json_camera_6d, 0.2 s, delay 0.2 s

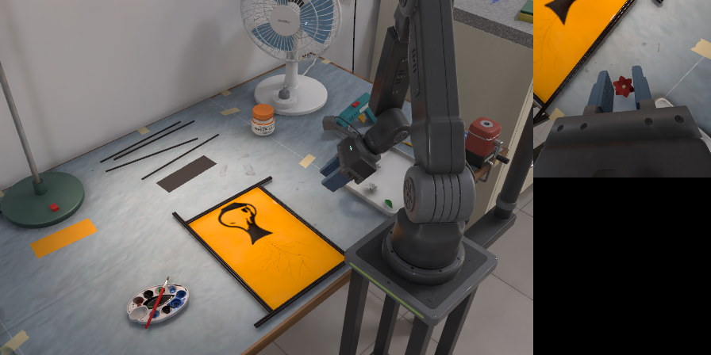R 140 1 1230, -67 57 47, -1 -64 76, 29. Camera 861, 0 -77 -64
{"arm": {"position": [0.140, 0.001, 1.230], "rotation": [-0.743, -0.505, -0.439, -0.014, -0.644, 0.765], "gripper": 0.029}}

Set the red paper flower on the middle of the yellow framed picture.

{"arm": {"position": [0.066, 0.041, 1.176], "rotation": [-0.734, -0.457, -0.502, -0.124, -0.637, 0.761], "gripper": 0.027}}
